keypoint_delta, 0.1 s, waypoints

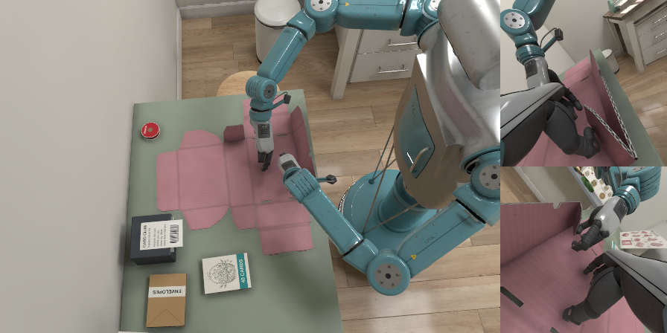R -9 1126 605, -15 99 -2, 11 0 -99, 52, tips 15 1 124, 15 92 125, 6 44 73. L 75 1126 531, 6 100 8, 41 5 -91, 24, tips 17 -19 106, 17 -74 108, 6 -44 74. Base. Camera 1143, -4 89 45, 100 4 0

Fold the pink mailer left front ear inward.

R499515502502500498500502507t500504501i500498500m500500500 L483494487504500504475499496t500499500i500500500m500500501 B500500500
